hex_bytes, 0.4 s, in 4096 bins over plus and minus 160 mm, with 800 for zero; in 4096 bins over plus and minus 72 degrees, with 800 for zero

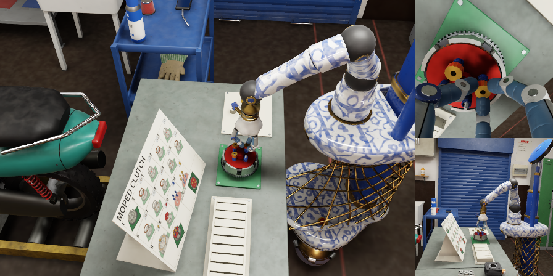R 126 1106 908, 0 100 0, 100 0 0, 14, tips 0 -16 145, 12 7 145, -14 7 146. Base. Camera 1212, -1 76 65, 100 1 0

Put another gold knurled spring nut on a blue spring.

8068077B6804806626DD580079681F89784B83A75E857848800800800
